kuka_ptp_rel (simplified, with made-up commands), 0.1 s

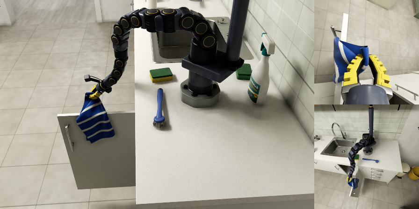R joints 38 31 24 21 -23 -14 161, 203 -474 806, 28 -66 -70, -71 -63 31, 3. Camera 879 549 1680, -58 -52 -62, -66 75 -1

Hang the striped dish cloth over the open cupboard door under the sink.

PTP_REL {A1 3.65, A2 0.64, A3 -2.44, A4 -0.47, A5 1.70, A6 0.00, A7 0.70}
GRIP(4.8)
